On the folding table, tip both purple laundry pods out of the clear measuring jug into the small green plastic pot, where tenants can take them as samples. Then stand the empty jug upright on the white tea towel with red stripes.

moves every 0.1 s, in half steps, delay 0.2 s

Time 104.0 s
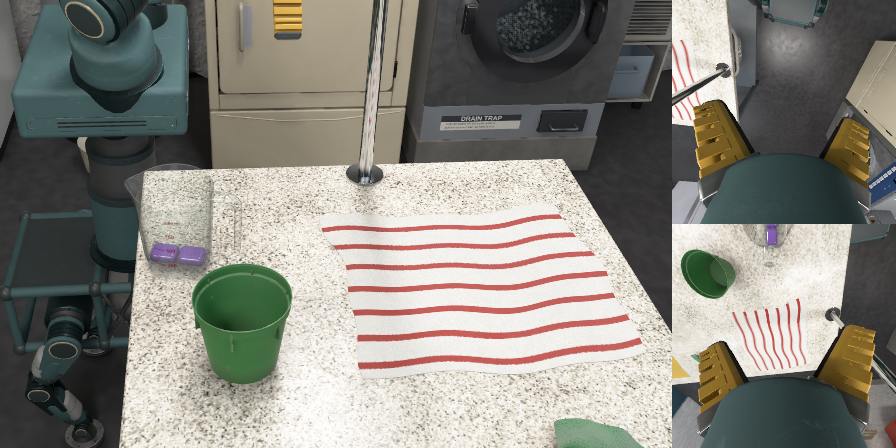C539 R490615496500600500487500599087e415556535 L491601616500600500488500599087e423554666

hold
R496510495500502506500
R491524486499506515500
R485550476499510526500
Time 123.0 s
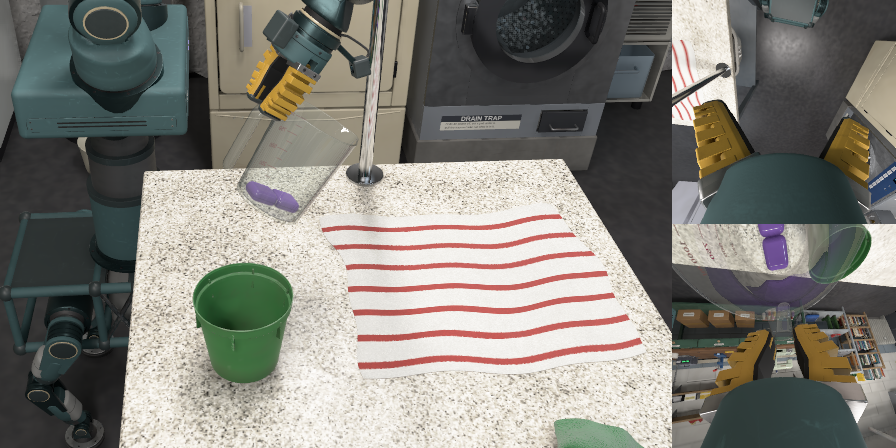C539 R486638480445579473544500410018e449563536 L491601616500600500488500599087e423554666

R509578537502506499500
R507580525
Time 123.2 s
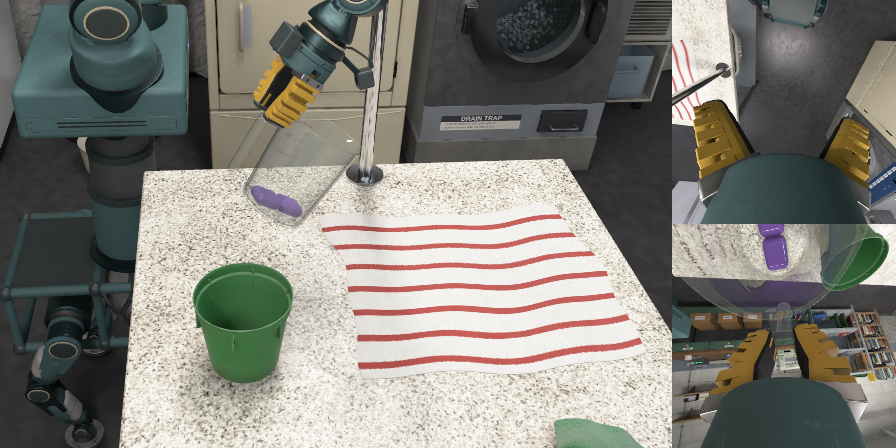C539 R488645486444579475539499408018e453564538 L491601616500600500488500599087e423554666

R505568513
R502548506
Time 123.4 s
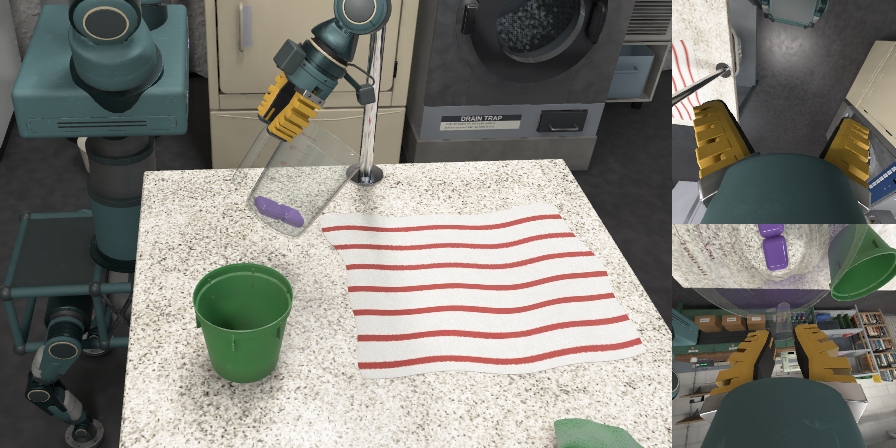C539 R489653489443579477538500407018e457566539 L491601616501600500488500599087e423554666

R501526502
R500508500
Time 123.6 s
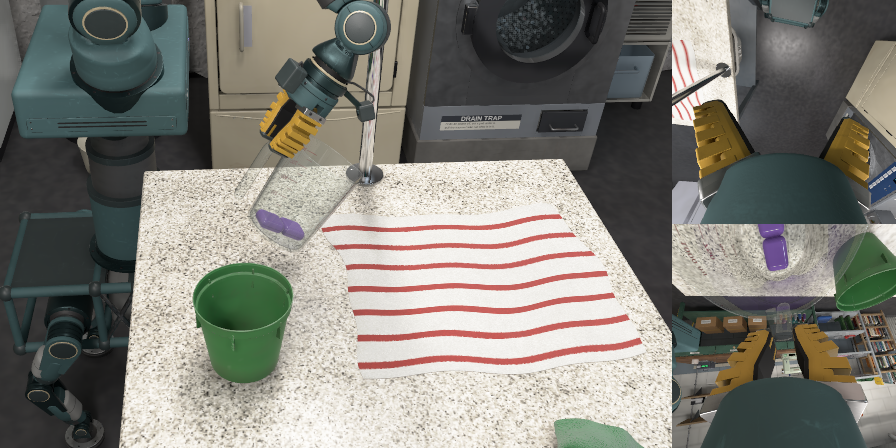C539 R489660490443579477538500407018e462568540 L491601616500600500488500599087e423554666

hold
hold
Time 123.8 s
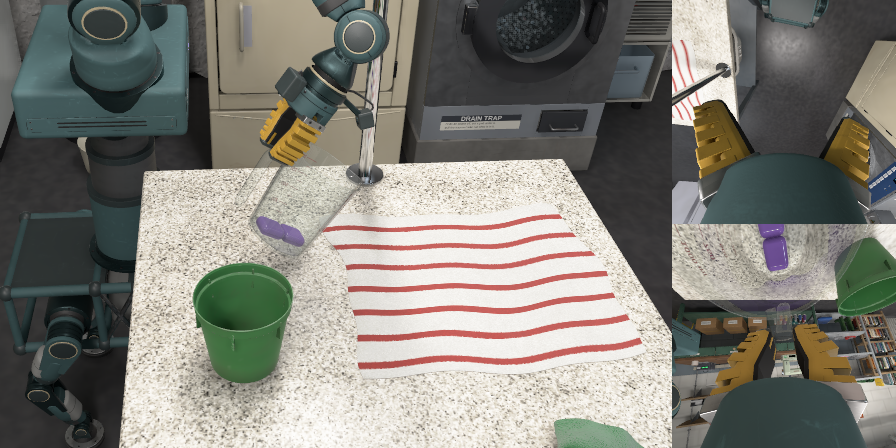C539 R489662490443579477538500407018e464570540 L491601616500600500488500599087e423554666

R496512499501500497500
R490526497502500495500
R480534492504500488500
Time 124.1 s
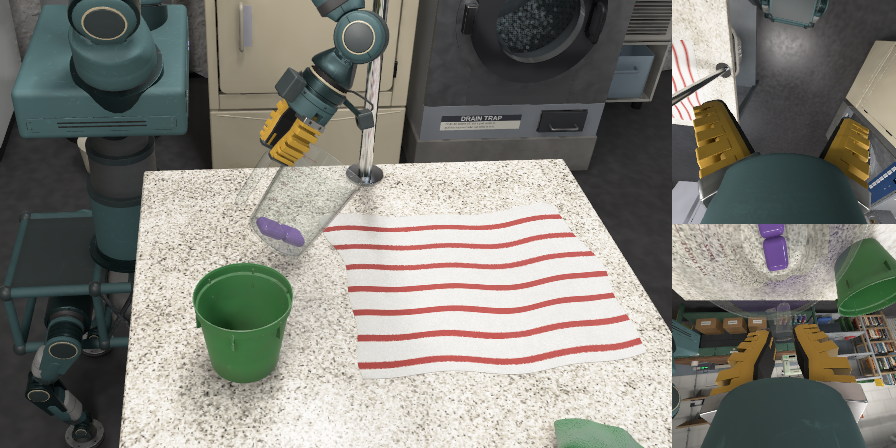C539 R489662490444579477538500407018e464570540 L491601616500600500488500599087e423554666

R473530488507500483500
R463524485508500476500
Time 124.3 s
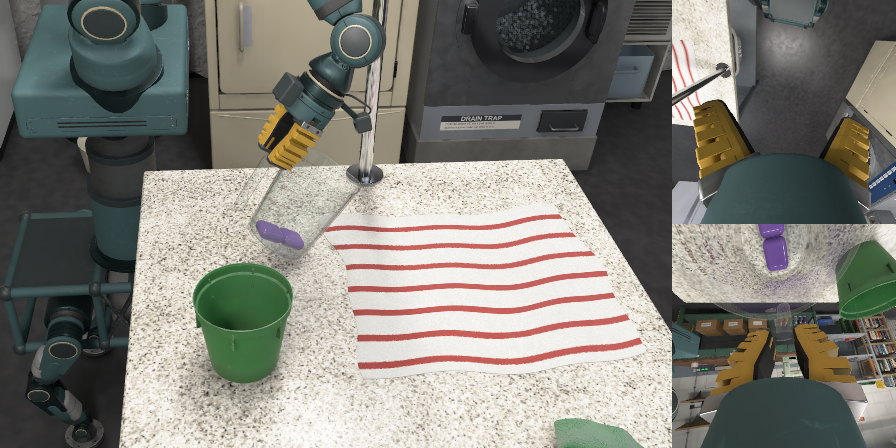C539 R488665490445580478538500407018e464570539 L491601616500600500488500599087e423554666

R459520485510500473500
R460524482512500473500
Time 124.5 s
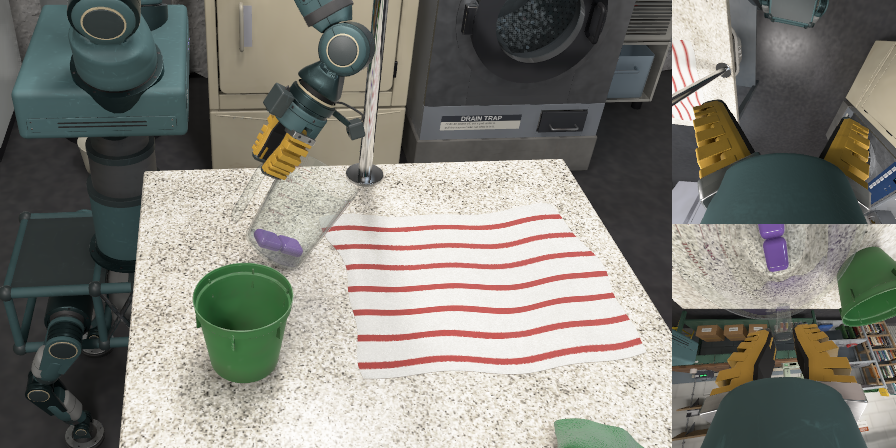C539 R485668489449584479538500407018e462569538 L491601616500600500488500599087e423554666

R462526482512500475500
R462528484512500473500
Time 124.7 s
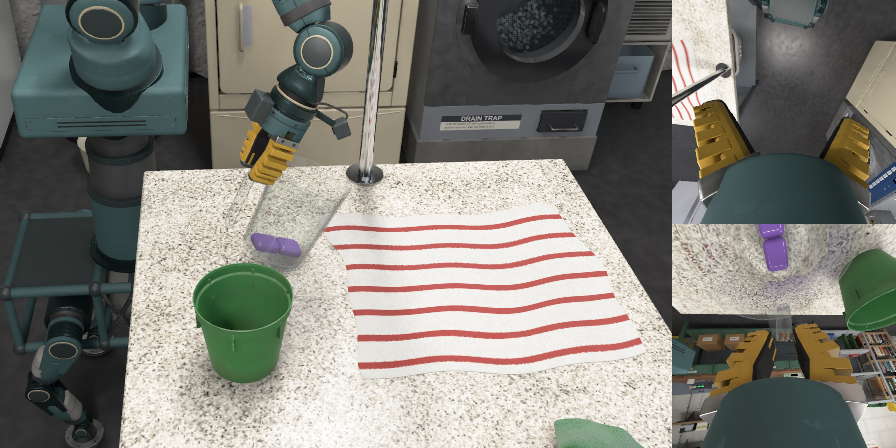C539 R481670487458589482538499407018e456567535 L491601616501600500488500599087e423554666

R461526484512500473500
R461526486512500473500
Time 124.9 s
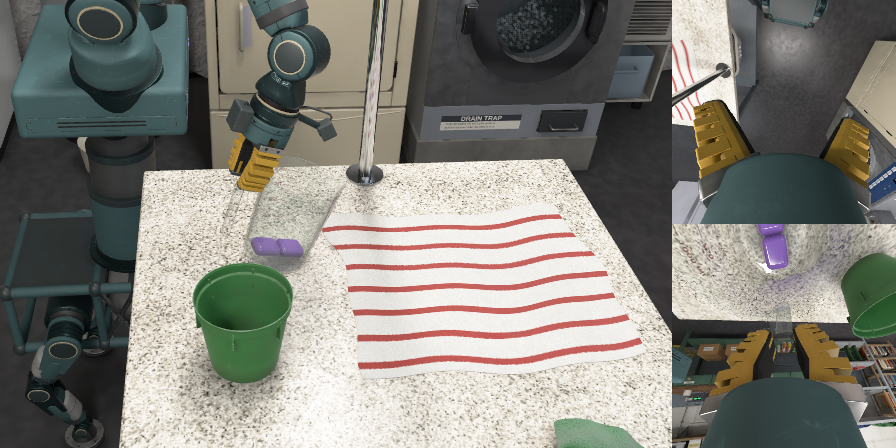C539 R477672485466593486538500407018e451566532 L491601616500600500488500599087e423554666

R466528487510500475500
R471524489507500478500
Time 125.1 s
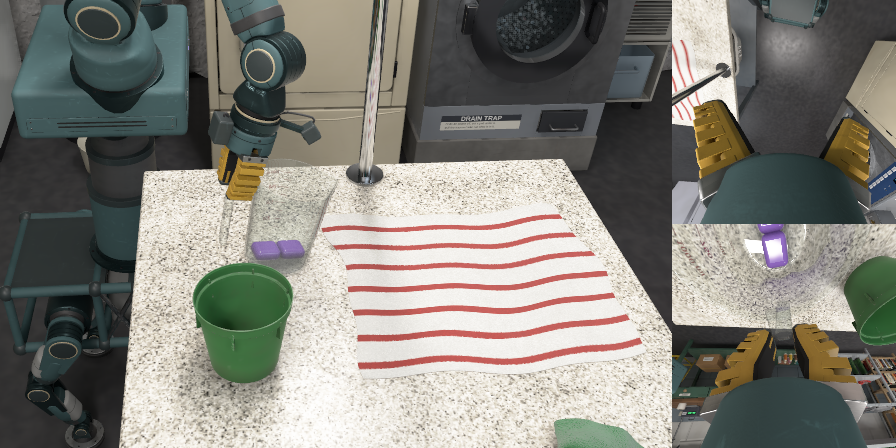C539 R473675484475596490538500407018e446565529 L491601616500600500488500599087e423554666

R480518492505500485540
R490510495504500492540
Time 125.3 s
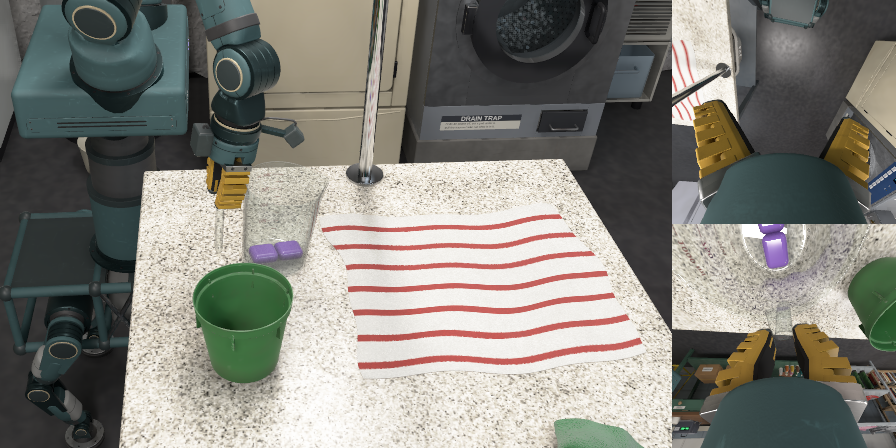C539 R469678482484599494538500407018e443565527 L491601616500600500488500599087e423554666

R497504497501500497540
R500500500500500500540
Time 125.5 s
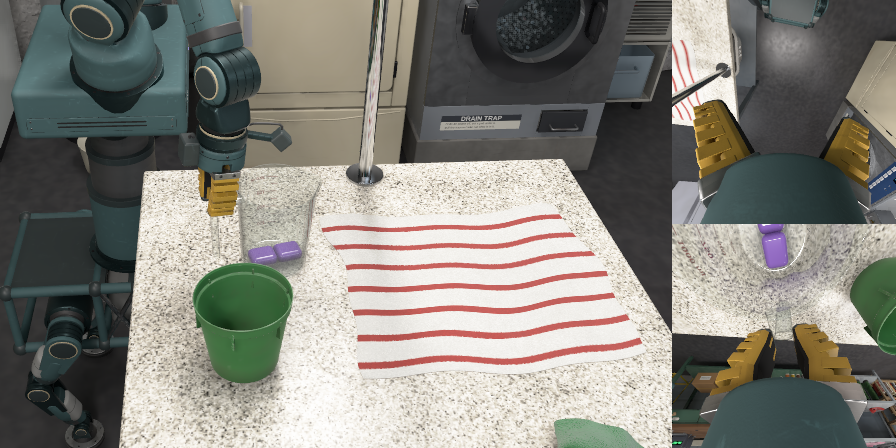C539 R467680482490599496538500407018e441565525 L491601616500600500488500599087e423554666

R500500500500500500540
R500500500500500500527
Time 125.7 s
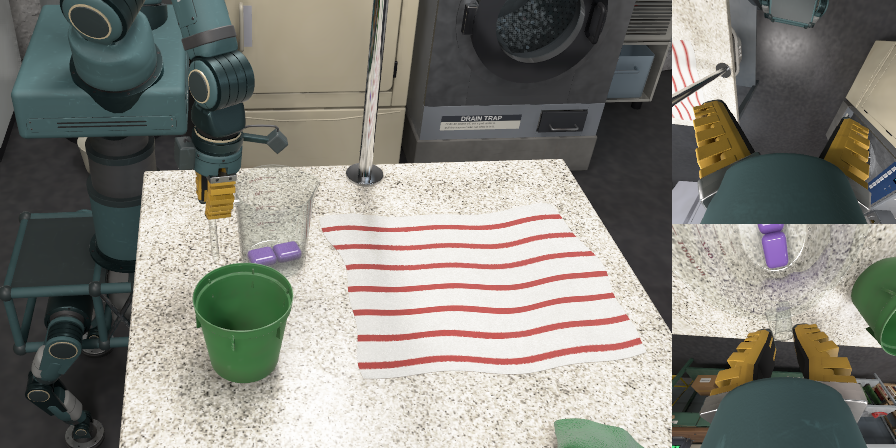C539 R467681481491600497538500408018e441565524 L491601616500600500488500599087e423554666

R500500500
hold
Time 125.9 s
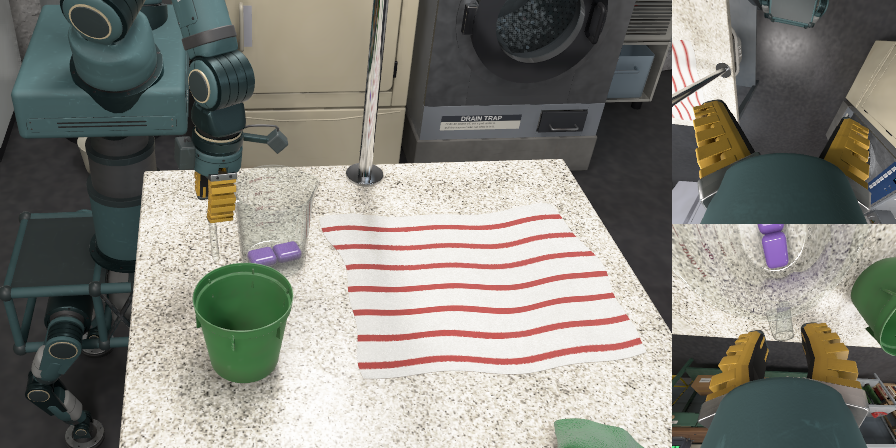C539 R467681481491600497538500408050e441565525 L491601616500600500488500599087e423554666

hold
hold
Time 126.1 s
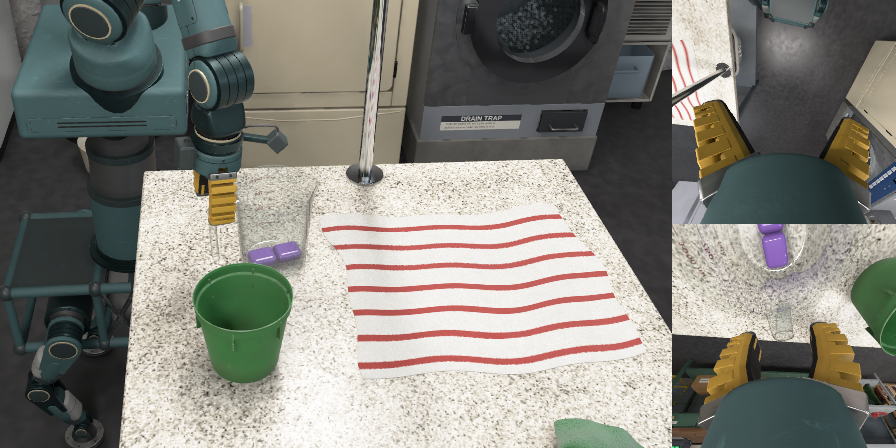C539 R467681481492600497538500408053e441565525 L491601616500600500488500599087e423554666

R496500499504500492500
R493498498507500485508
R488498496510500475500
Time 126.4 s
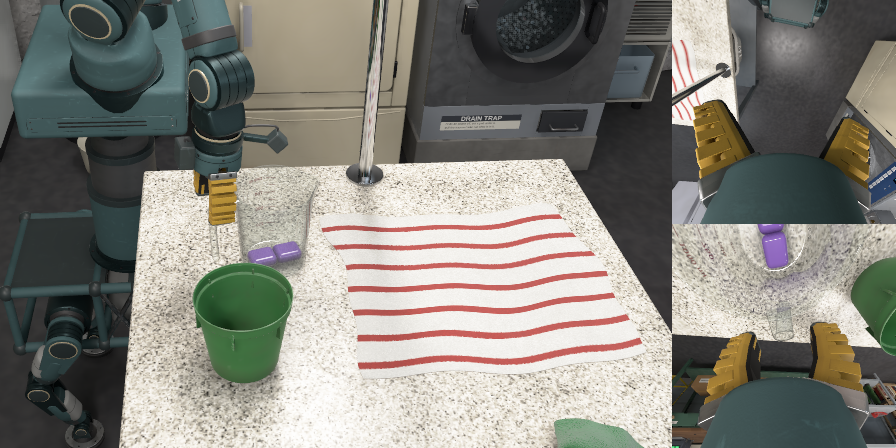C539 R467681481491600497538500408053e441565525 L491601616500600500488500599087e423554666

R485498495513500466507
R482498491517500458500
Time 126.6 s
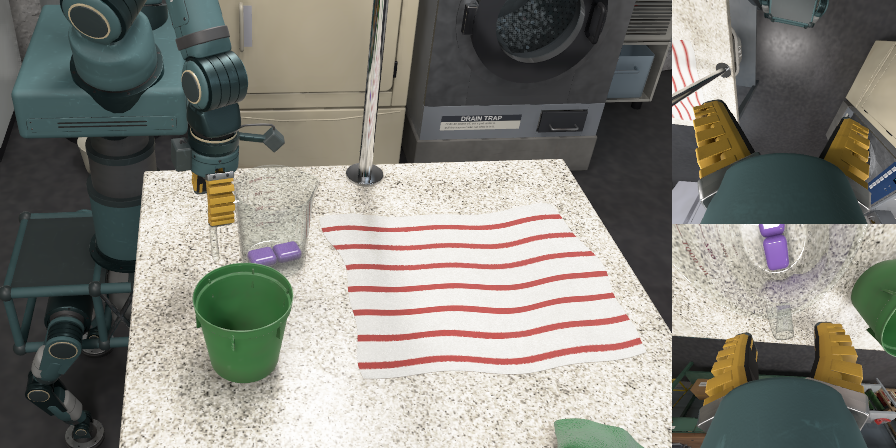C539 R466681481496600499538500408062e438565524 L491601616500600500488500599087e423554666

R480500490518500455508
R480502490519500453500
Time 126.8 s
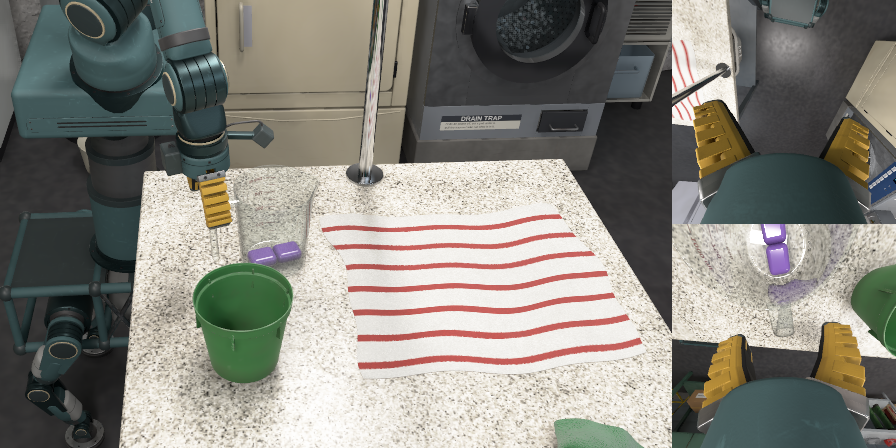C539 R464681481508600504538500408070e434564522 L491601616500600500488500599087e423554666

R480504490521500450507
R481506488519500447500
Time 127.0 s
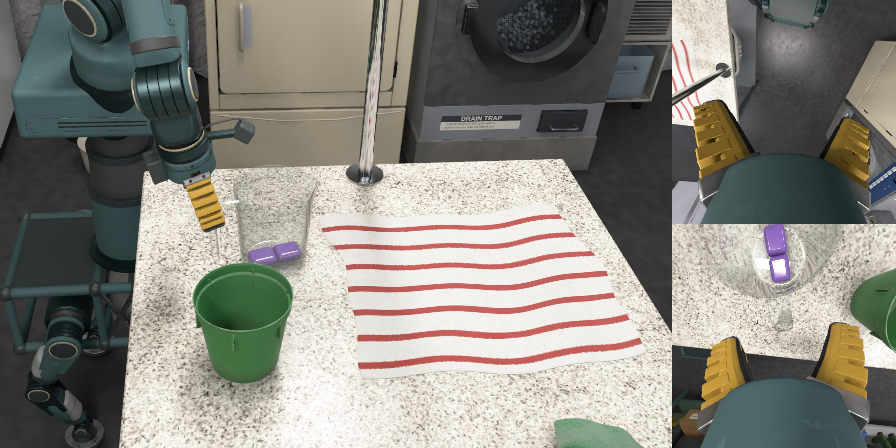C539 R462680480523597510538501407079e431565520 L491601616500600500488500599087e423554666

R481508488519500447500
R483510489520500448500
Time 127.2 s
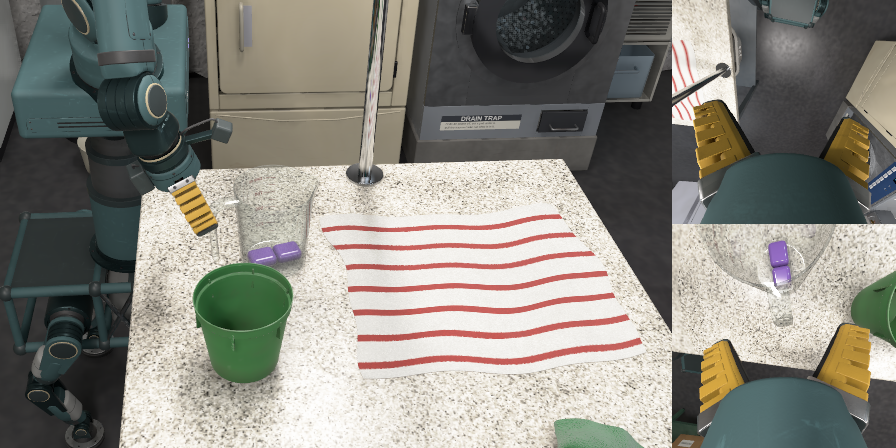C539 R460681479538591517538501407086e430567517 L491601616500600500488500599087e423554666

R484514491520500448500
R484516491520500448500
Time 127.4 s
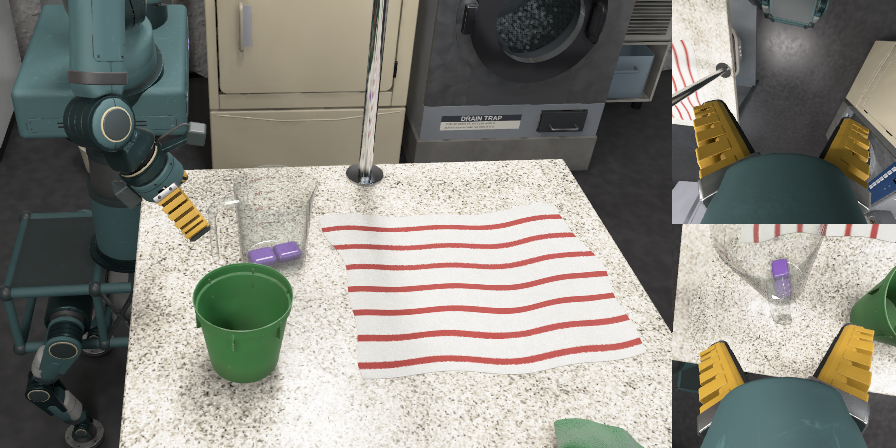C539 R458682478555581523538500408086e431571511 L491601616500600500488500599087e423554666

R485518493520500448500
R489520493519500451500
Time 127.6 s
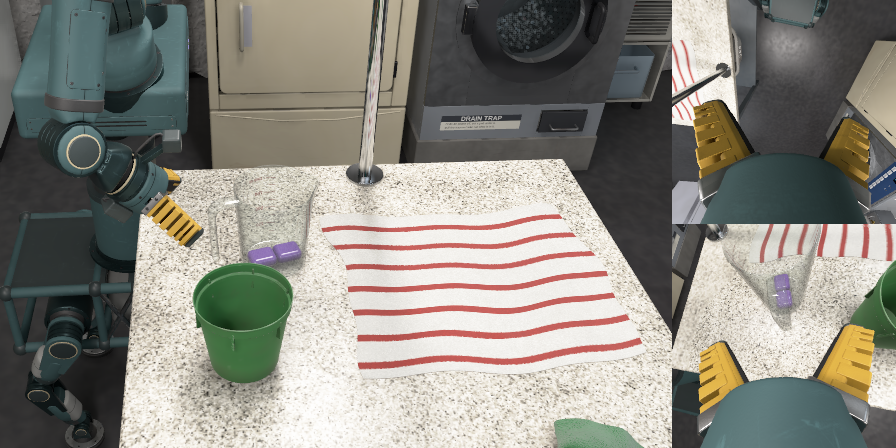C539 R456683477568568528538500408086e432577504 L491601616500600500488500599087e423554666

R492522496521500450500
R495522498520500455500
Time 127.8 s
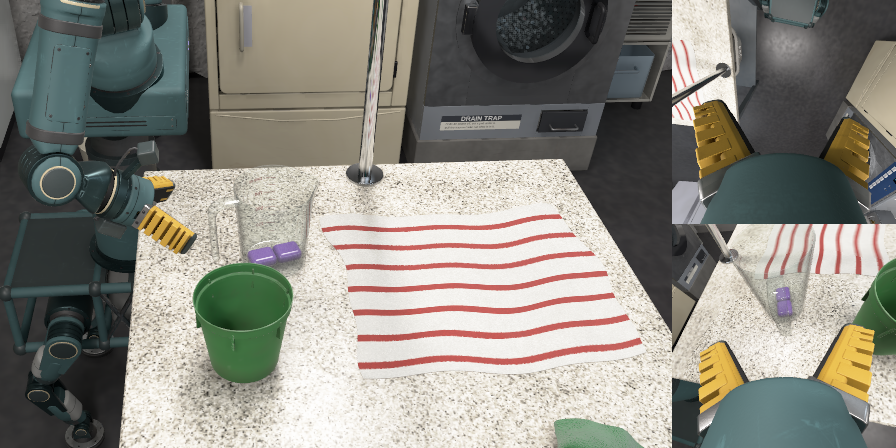C539 R455685476579553532538500408086e431584497 L491601616500600500488500599087e423554666

R496522499517500458500
R498516501512500468500
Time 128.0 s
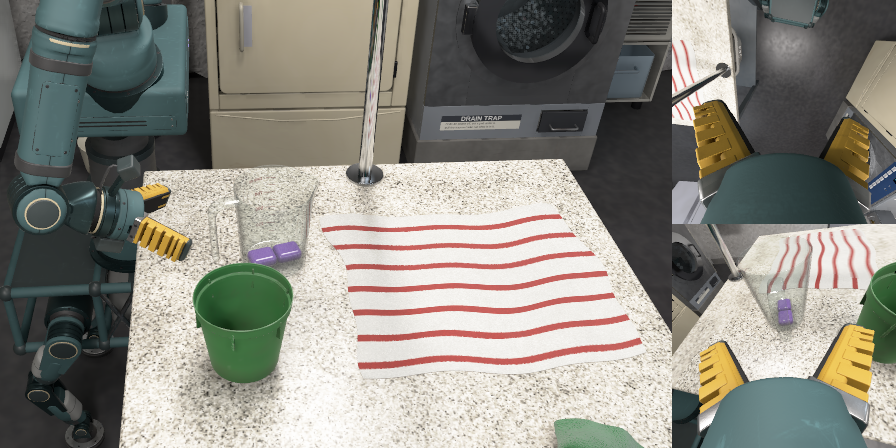C539 R454687475586536535538500408086e430593490 L491601616500600500488500599087e423554666

R501512502509500478500
R501506502506500487500
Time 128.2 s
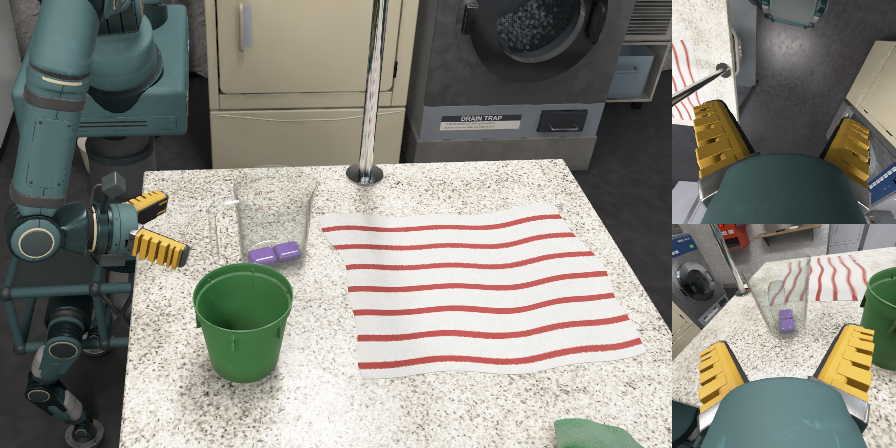C539 R453689475591520537538500408086e428602485 L491601616500600500488500599087e423554666

hold
hold
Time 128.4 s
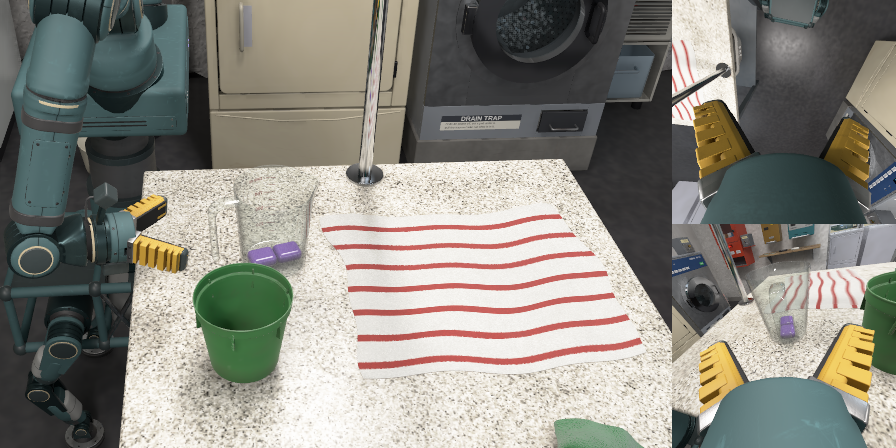C539 R453690475592511538538500407086e427607482 L491601616500600500488500599087e423554666

hold
R517508507500502500483
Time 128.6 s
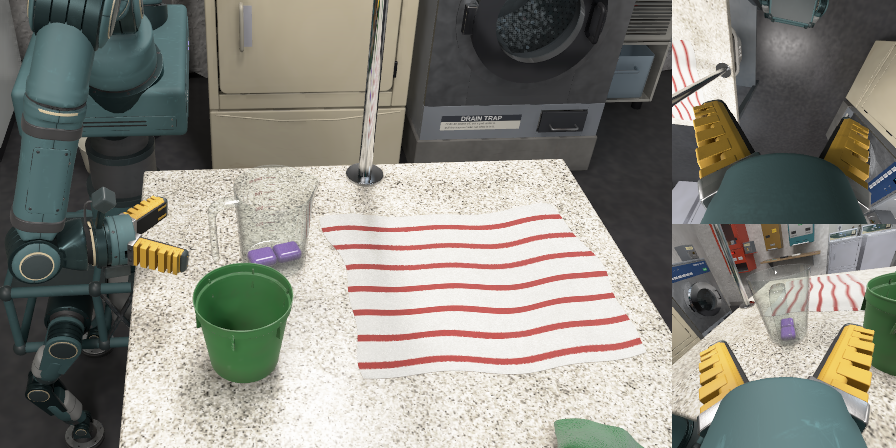C539 R453691475592508538538500408086e427608482 L491601616500600500488500599087e423554666

R532514514500502500475
R541514520
